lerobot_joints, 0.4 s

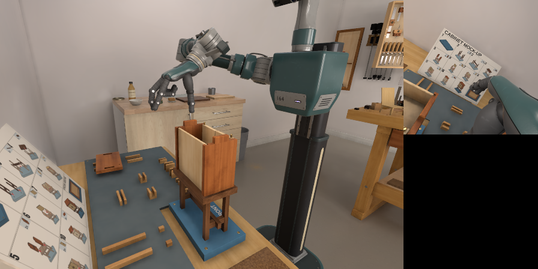R joints 105 38 -93 117 58 -82 87, 552 -32 299, 16 7 -98, 98 -8 16, 96, tips 15 -9 124, 24 103 125, 7 103 126, -10 40 66, -21 39 60. Torso joints 682. Base. Camera 788 511 418, -49 -81 -32, -86 52 2
{"j1.pos": 105.5, "j2.pos": 38.0, "j3.pos": -92.9, "j4.pos": 116.8, "j5.pos": 58.0, "j6.pos": -81.6, "j7.pos": 87.5, "grip.pos": 100, "thumb_x.pos": 15.2, "thumb_y.pos": -9.1, "thumb_z.pos": 123.7, "index_x.pos": 23.8, "index_y.pos": 103.2, "index_z.pos": 125.1, "middle_x.pos": 6.7, "middle_y.pos": 103.0, "middle_z.pos": 125.6, "ring_x.pos": -10.0, "ring_y.pos": 39.9, "ring_z.pos": 66.0, "little_x.pos": -21.0, "little_y.pos": 38.7, "little_z.pos": 59.6, "t1.pos": 682.0, "forward.pos": 0.0, "left.pos": 0.0, "turn_left.pos": 0.0}

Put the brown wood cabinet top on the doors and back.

{"j1.pos": 100.1, "j2.pos": 52.5, "j3.pos": -97.9, "j4.pos": 118.5, "j5.pos": 43.0, "j6.pos": -66.5, "j7.pos": 85.0, "grip.pos": 100, "thumb_x.pos": 15.3, "thumb_y.pos": -12.0, "thumb_z.pos": 123.4, "index_x.pos": 23.8, "index_y.pos": 105.4, "index_z.pos": 124.5, "middle_x.pos": 5.8, "middle_y.pos": 106.2, "middle_z.pos": 125.5, "ring_x.pos": -10.0, "ring_y.pos": 39.8, "ring_z.pos": 65.7, "little_x.pos": -20.7, "little_y.pos": 38.6, "little_z.pos": 59.7, "t1.pos": 681.0, "forward.pos": -0.1, "left.pos": -0.1, "turn_left.pos": 0.0}
